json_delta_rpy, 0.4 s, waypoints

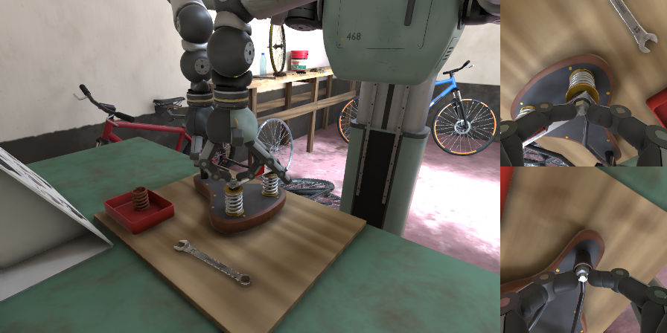R 457 -270 87, 1 -1 -100, -86 -52 0, 8, tips 0 -14 129, 23 101 130, 0 11 131, -23 98 133. L 528 -103 119, 0 -2 -100, 71 -71 1, 8, tips 0 12 128, 23 -102 129, 0 -14 130, -23 -102 129. Base. Camera 891 248 368, -70 -59 -40, -65 76 0

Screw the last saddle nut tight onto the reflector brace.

{"right": {"position": {"x": 0.5, "y": 0.0, "z": -0.2}, "rotation": {"roll": 0.0, "pitch": 0.1, "yaw": -12.7}, "grip": 0.00, "thumb": {"thumb_x": 0.0, "thumb_y": 3.0, "thumb_z": -2.0}, "index": {"index_x": 0.0, "index_y": -5.1, "index_z": 4.5}, "middle": {"middle_x": 0.0, "middle_y": -5.0, "middle_z": -3.1}, "ring": {"ring_x": 0.0, "ring_y": -4.0, "ring_z": 2.8}}, "left": {"position": {"x": -0.4, "y": 0.1, "z": -0.1}, "rotation": {"roll": 0.3, "pitch": -0.3, "yaw": -25.0}, "grip": 0.00, "thumb": {"thumb_x": 0.0, "thumb_y": -0.7, "thumb_z": -1.5}, "index": {"index_x": 0.0, "index_y": 9.5, "index_z": 6.9}, "middle": {"middle_x": 0.0, "middle_y": 5.0, "middle_z": -2.0}, "ring": {"ring_x": 0.0, "ring_y": 9.7, "ring_z": 7.0}}, "base": {"forward": 0.0, "left": 0.1, "turn_left": 0.0}}
